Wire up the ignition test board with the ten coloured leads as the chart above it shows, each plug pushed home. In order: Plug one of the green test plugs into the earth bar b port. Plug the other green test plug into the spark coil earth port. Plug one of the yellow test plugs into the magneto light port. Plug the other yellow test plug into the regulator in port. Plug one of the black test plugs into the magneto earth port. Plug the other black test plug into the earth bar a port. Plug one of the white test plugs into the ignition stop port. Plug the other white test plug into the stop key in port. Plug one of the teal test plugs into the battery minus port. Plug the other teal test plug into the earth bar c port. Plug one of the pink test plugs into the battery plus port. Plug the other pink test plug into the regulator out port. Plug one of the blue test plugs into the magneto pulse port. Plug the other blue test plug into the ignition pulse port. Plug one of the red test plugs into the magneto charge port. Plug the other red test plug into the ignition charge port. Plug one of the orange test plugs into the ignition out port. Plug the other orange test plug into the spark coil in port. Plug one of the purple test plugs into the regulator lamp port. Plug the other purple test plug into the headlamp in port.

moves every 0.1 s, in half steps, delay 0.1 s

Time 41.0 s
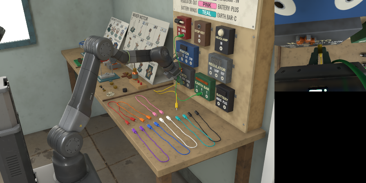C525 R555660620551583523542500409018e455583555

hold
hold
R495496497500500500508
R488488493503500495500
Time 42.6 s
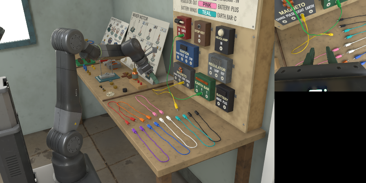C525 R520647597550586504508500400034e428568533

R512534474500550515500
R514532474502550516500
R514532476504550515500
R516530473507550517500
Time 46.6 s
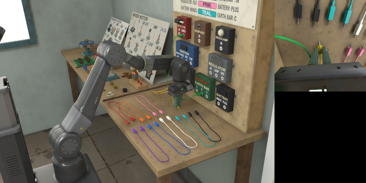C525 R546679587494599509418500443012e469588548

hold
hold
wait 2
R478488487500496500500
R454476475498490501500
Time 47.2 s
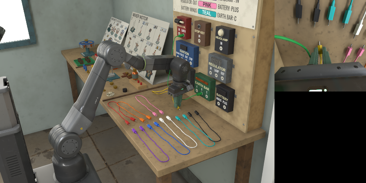C525 R546679587494599509418500443012e469588548

R433460460497478497500
R428454449495468495500
R453454446492462492500
R487462452489458489500
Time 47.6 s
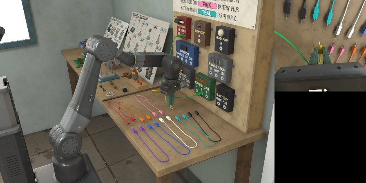C525 R533672579495600506428501431012e457579541

R518470460488454487500
R541472468490454484500
R553468474491456482500
R554458475492456479500
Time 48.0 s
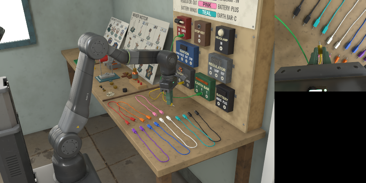C525 R536665570505600498455500411012e452576537

R554444475494456479500
R554432475496456478500
R556420477496456478500
R555412479498456478500
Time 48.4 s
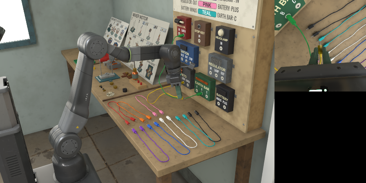C525 R548653565521598498487501401012e451575534

R557408483501456479500
R559410488503456481500
R557428495504460484500
R552446503503466489500
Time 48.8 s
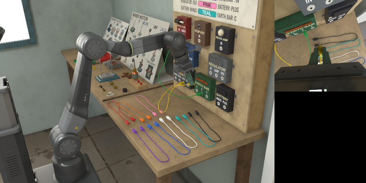C525 R561634562535593508521500402012e452574531

R544466509502474493500
R534484512501482498500
R519494508501490498500
hold
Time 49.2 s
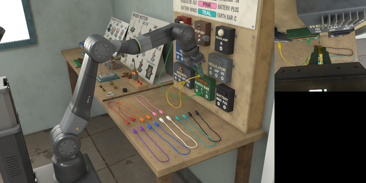C525 R571626563537591517541500409012e459578531

hold
hold
hold
hold
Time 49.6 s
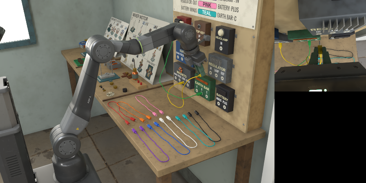C525 R572626563538591518542500409012e460578531

hold
hold
R496498499
hold
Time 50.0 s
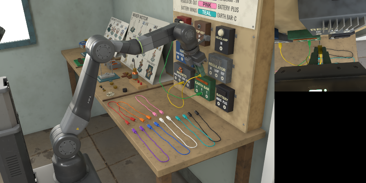C525 R572626563538591518542500409012e460578531

hold
hold
R502498501
R505498503
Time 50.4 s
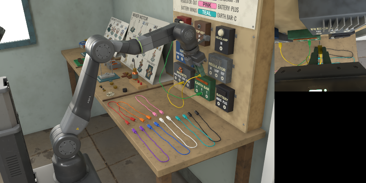C525 R572626563538591518542500409012e459578531

R507498504
R507498504
R507496504499500502500
R507496504
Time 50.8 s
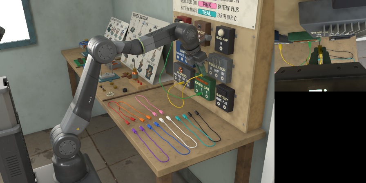C525 R574626564538591518542500409012e461579532

R509498504500498500500
R509498504
R507498504
R507498504
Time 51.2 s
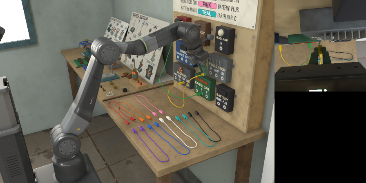C525 R576626565537591518543500410012e464581533

R507498504
R507498502
R505498505
hold
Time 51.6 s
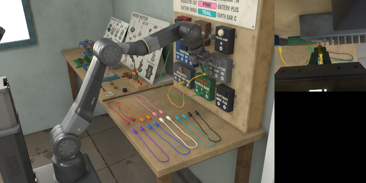C525 R578626566537591517543500410012e466582534

hold
hold
R498498499500500500500
R496498499
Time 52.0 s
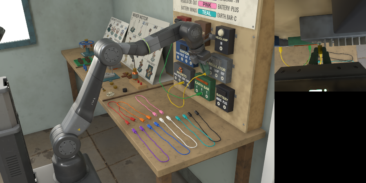C525 R578626566537591517543500410012e467583535

hold
hold
R498498499
hold
hold
hold
R498498499500500500510
R498498499500500500506
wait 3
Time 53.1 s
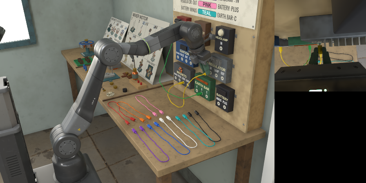C525 R578626566536591517543500410018e467583535

hold
R498498501501500498500
R501500502505500488500
R501500502509500481500
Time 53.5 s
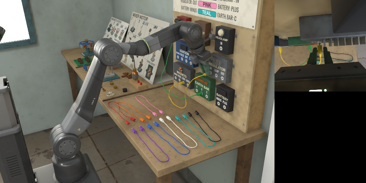C525 R578626566537591518543500410018e467582534

R498498501511500479500
R498498501511502479500
R500500500509502479500
R500500500509500479500
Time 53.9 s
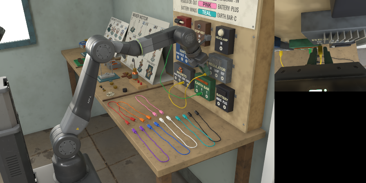C525 R579626566550583524542501409018e459577531

R498498499510500477500
R498496499509500479500
R498498499505500488500
hold
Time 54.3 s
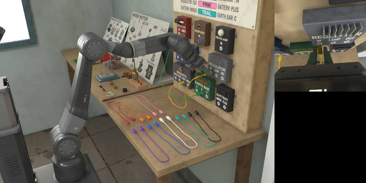C525 R579626566563572529542500409018e452574528

hold
R498498501500500500482
hold
hold
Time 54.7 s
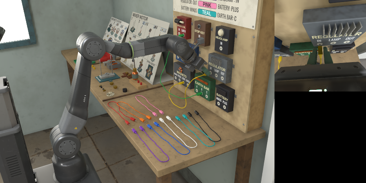C525 R579626567564571530542500409018e451573528

R498498499
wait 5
R500498500
R504498501
R507498504
R512498505
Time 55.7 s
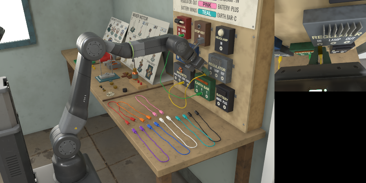C525 R579626567564571530542500409012e452574528

R514500507
R519500508503500495500
R521500509
R523500510
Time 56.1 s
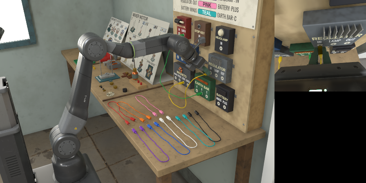C525 R580626567563572530542500409012e453574529

R521500511
hold
hold
hold
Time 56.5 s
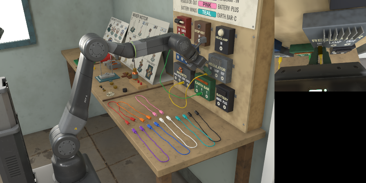C525 R580626567563572529542500409012e455575529

R510500506
R502500501501500496500
R498500499
R498500499501500498514
R498500499
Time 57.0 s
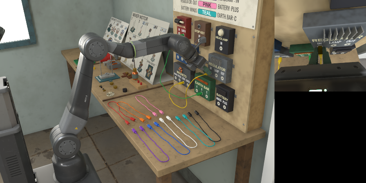C525 R580626567563572529542500409012e453574529

hold
hold
hold
hold
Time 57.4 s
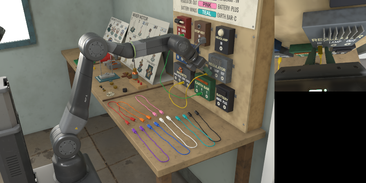C525 R580626567563571530542500409026e453574529

R496494499
R486490495
R472482489
R453470479499500502503
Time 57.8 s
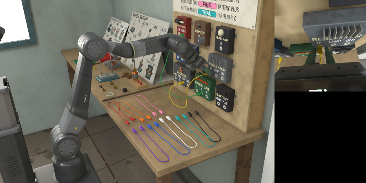C525 R579625567564571530542500409026e452574528

R438466471498500507500
R422476463493494514500
R416496462489486520500
R439530475491470515500
